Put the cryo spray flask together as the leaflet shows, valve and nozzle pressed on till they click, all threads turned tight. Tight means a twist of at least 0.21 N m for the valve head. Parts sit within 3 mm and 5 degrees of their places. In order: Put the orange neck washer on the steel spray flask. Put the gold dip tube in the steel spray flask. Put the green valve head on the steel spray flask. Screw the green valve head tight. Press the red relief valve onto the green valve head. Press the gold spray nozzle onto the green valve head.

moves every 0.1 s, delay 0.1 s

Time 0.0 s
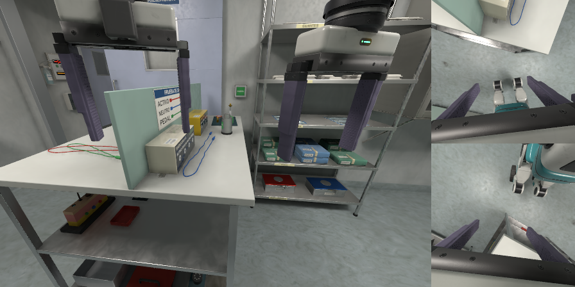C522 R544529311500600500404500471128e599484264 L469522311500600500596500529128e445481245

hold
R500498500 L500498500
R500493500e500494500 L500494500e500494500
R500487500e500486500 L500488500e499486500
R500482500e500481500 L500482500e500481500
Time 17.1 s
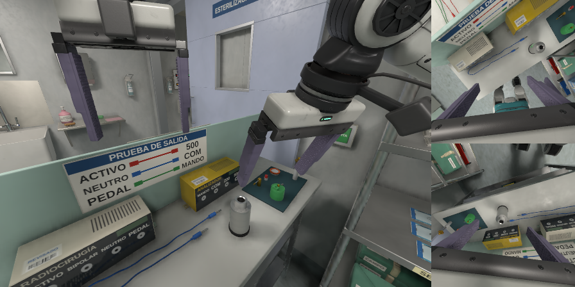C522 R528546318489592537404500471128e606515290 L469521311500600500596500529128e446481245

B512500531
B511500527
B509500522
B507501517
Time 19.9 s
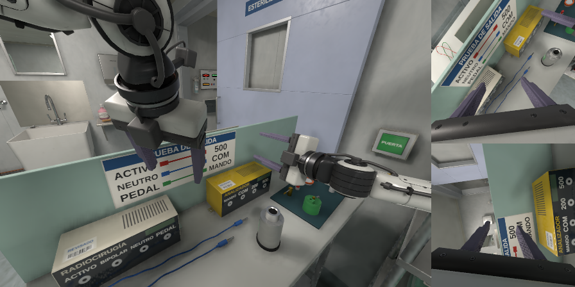C522 R536552376452508588483597482070e628544272 L478547321496588547596517477095e427479238

R504513537517483472500 L517520506510510502500
R509514535512487473500 L517519505508509501500
R513515531508491475500 L516518505507508500500
R517517531507494475500 L517519505507508499500e504503507
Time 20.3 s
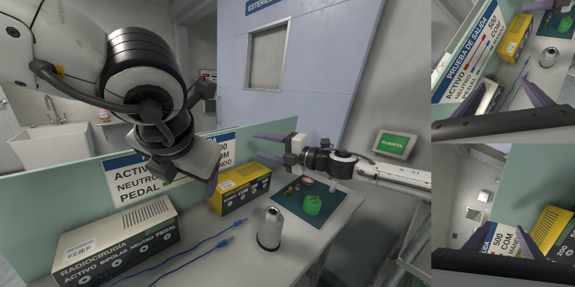C523 R539558392436511576525597507070e625544278 L485556323501581559591524466095e429478238

R526525535504496471500 L522523505507510499500e505506512
R536532537500499469500 L527527506508511497500e512505512
R545532534498502470500e481482519 L530529505507511496500
R550533529496504472500e483492517 L531529504505511495500
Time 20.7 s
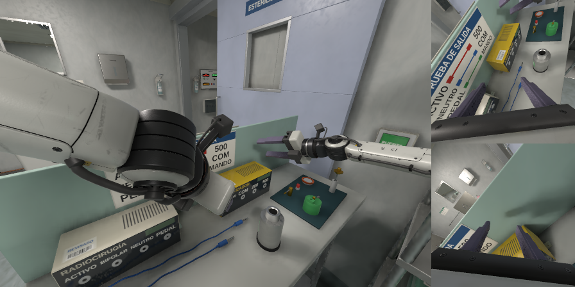C523 R552570407442536573564576513070e618533287 L496567326513573567586526455095e433480242

R553534524493507474500e484496515 L531529504504510493500
R555532519492509476500e486500513 L530530504503510492500
R556528513492509478500e488503512 L530530503503510492500
R555526508492509479500e488502511 L531529503502510491500
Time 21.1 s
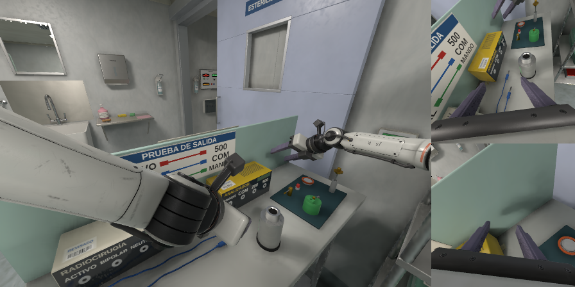C522 R576584417468561573589546500070e611532294 L510580327531568567580520443095e437486252

R551522503492510481500e490503509 L531529504501510491500
R548518498492510484500e492504508 L530529503500510490500
R547516496492510485500e491503507 L529528502499510490500
R545515495492509485500e489505510 L527527503498509490500
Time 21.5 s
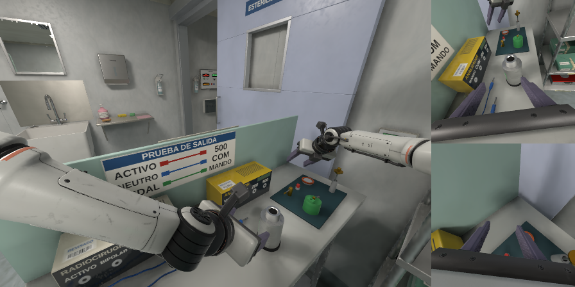C522 R599593417497575566596520482070e606534298 L524594328550562561572509432095e432506268

R539513495493508487500 L522523503499508492500e487551517
R530511496494507490500 L516517502499506494500e488543511
R516504498 L508508501e493523505
R504501499 Le497507501
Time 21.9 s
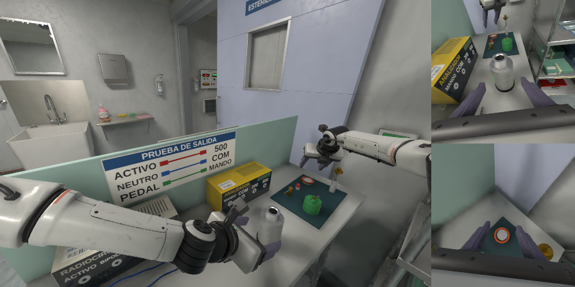C523 R613598416517579559596502471070e601535301 L532602329562557554566501425095e427527275

R501500499500500499500
hold
R499499501500500500500
hold
